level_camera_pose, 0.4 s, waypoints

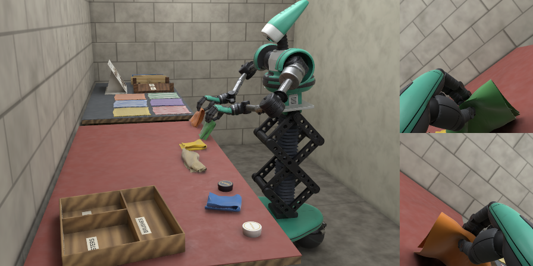R 3 545 2387, -66 73 -19, -70 -69 -19, 0, tips 15 40 123, 21 55 125, 4 53 125, -13 50 122, -27 51 110. L 48 545 2137, -67 73 -9, 73 68 8, 0, tips 16 -39 124, 23 -55 126, 4 -53 125, -13 -48 122, -27 -50 110. Base. Camera 641, 0 28 96, 100 0 0
R501636847434573481430431481000t500500500i500500500m500500500r500500500l500500500 L512636784433573491573568508000t500500500i500500500m500500500r500500500l500500500 B500500500

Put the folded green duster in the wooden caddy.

R482609829432570479433428480000t502518492i499489496m501494497r500500499 L493609764430571492570571507000t501479491i498513495m501506497r500501499
